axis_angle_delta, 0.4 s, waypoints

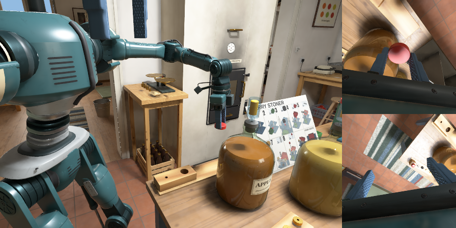R 366 -199 550, 0 0 -100, 0 100 0, 110. L 523 245 231, 10 -3 -99, 28 96 0, 43. Base. Camera 501 -472 543, -22 90 -37, 97 24 1

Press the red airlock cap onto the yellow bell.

right position: 0.0 0.0 0.0
left position: 3.1 -3.3 13.9; rotation: 0.06 0.01 1.00 6.9; gripper: 3.4
base: 0.0 0.0 0.0
